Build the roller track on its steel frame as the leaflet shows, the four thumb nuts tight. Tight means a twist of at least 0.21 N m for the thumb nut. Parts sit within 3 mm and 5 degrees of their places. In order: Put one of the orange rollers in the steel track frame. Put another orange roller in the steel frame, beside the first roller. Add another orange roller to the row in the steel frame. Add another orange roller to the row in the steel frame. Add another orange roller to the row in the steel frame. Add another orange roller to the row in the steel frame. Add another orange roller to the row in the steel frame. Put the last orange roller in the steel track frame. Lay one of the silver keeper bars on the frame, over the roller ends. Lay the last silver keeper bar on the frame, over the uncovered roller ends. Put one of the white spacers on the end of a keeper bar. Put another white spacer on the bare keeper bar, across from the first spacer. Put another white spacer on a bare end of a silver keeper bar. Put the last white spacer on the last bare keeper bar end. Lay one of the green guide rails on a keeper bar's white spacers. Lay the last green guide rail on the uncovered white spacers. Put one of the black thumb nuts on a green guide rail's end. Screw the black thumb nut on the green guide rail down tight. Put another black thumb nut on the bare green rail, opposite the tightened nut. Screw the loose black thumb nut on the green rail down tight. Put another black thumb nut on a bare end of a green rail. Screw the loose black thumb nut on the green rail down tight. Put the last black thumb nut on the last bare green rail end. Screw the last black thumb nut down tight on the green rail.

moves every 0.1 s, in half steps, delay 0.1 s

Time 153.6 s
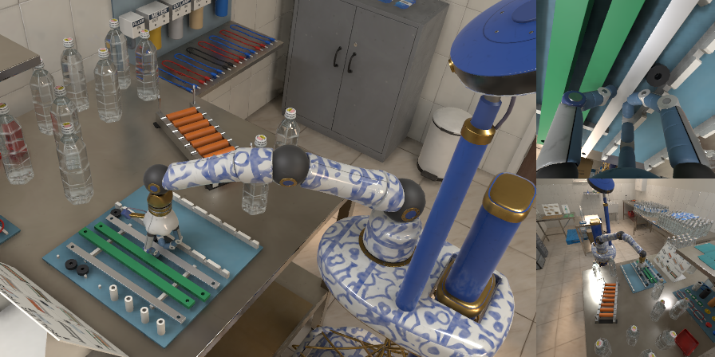C541 R455794505501600501558499582011t500478646i506508641m494508641e531703494

R502420499498504501500
R503394497498508501500
R504376491498510501500
R508370485497514503500
R509370480497516503500
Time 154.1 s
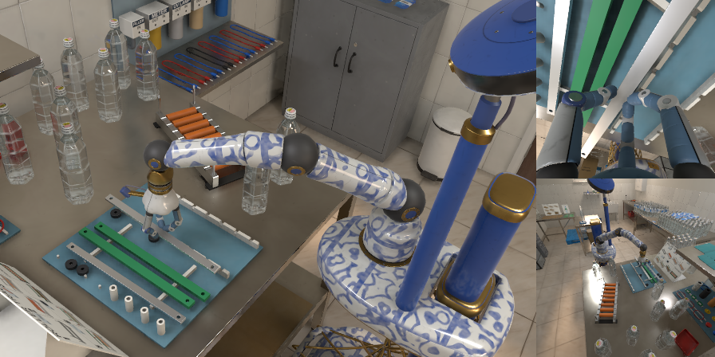C541 R455768504499600499563501578011t500478646i506508641m494508641e537691495

R513370472495518503500
R516374461495518503500
R522378452495518503500
R526386437495516503500
R529398425495516503500
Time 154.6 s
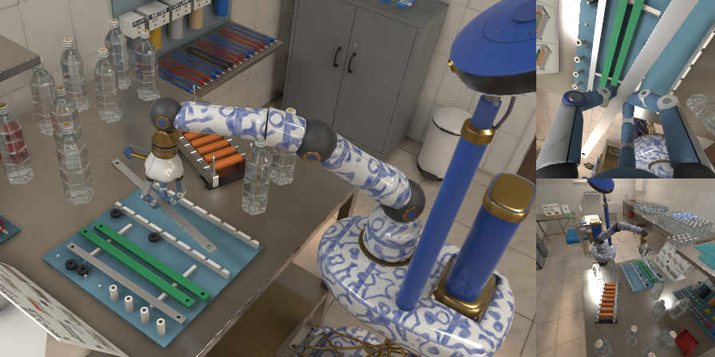C541 R458738496495600496573506568011t500478646i506508641m494508641e543683494

R535414412496514501500
R538436408496512501500
R529462425496508499500
R522482448498504500500
R511494474498502500500
